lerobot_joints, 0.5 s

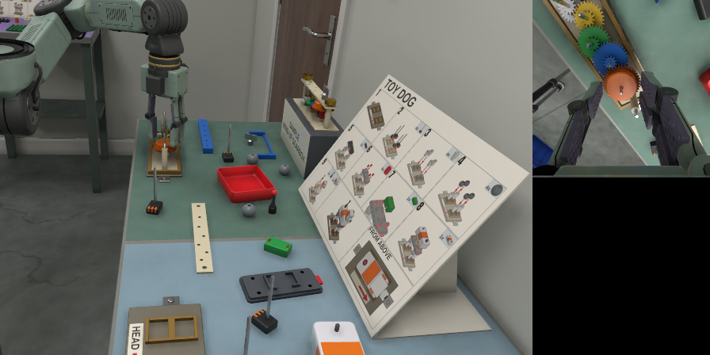R joints -72 103 65 135 63 98 -112, 529 5 78, 0 0 -100, 70 -71 0, 46. Torso joints 544. Base. Camera 276 -950 497, 42 78 -46, 90 -43 10
{"j1.pos": -71.9, "j2.pos": 103.2, "j3.pos": 64.7, "j4.pos": 134.6, "j5.pos": 63.0, "j6.pos": 97.8, "j7.pos": -112.4, "grip.pos": 39, "t1.pos": 543.6, "forward.pos": 0.0, "left.pos": 0.0, "turn_left.pos": 0.0}

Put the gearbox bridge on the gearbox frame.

{"j1.pos": -64.8, "j2.pos": 106.4, "j3.pos": 59.6, "j4.pos": 131.6, "j5.pos": 57.3, "j6.pos": 100.2, "j7.pos": -93.7, "grip.pos": 32, "t1.pos": 543.7, "forward.pos": 0.1, "left.pos": -0.3, "turn_left.pos": 0.0}
